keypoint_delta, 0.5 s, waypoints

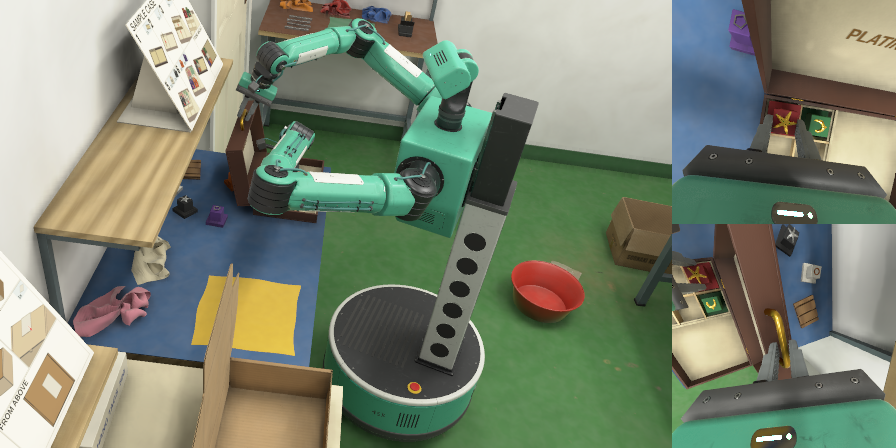R -158 976 1774, -35 94 2, -93 -35 5, 16. L -57 1146 1636, -34 94 2, 6 0 100, 33. Base. Camera 2007, 8 61 79, 99 -13 0

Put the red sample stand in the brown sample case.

R500500500 L500504500498499468502499533 B500500500
